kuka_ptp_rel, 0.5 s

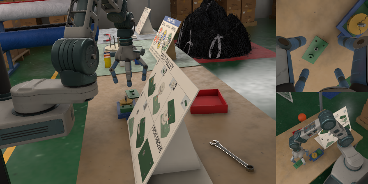R joints 24 -77 27 103 0 49 -111, 449 250 91, 1 0 -100, -96 27 -1, 107, tips 0 -63 158, 63 0 157, 0 63 158, -64 0 158. Torso joints 581. Base. Camera 175 -928 471, 24 91 -35, 96 -28 -8

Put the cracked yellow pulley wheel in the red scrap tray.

PTP_REL {A1 6.69, A2 -4.97, A3 -7.49, A4 12.28, A5 0.12, A6 -4.86, A7 17.36}
GRIP(106.9)
